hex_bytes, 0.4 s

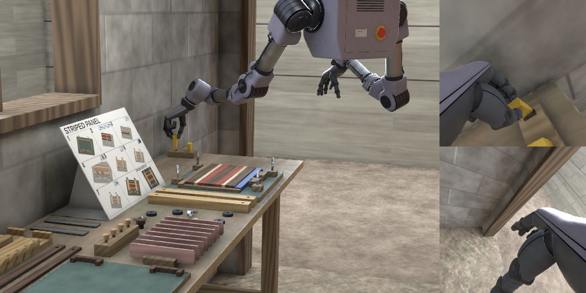R 480 360 2907, 0 100 0, -53 0 85, 96, tips 15 -12 123, 26 105 124, 5 106 125, -16 106 122, -40 102 103. L -179 510 2707, 0 100 0, 97 0 -24, 9, tips 15 -34 124, 22 -59 125, 5 -58 126, -11 -40 61, -27 -38 56. Base. Camera 597, 0 20 98, 100 -1 0

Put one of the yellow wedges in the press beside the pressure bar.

8008008008008008000008008008008008008008008008008008008008008008006319D657483082281BFFF80080080080080D7F18008008007FF7F97DA7FF7F37E4800800800
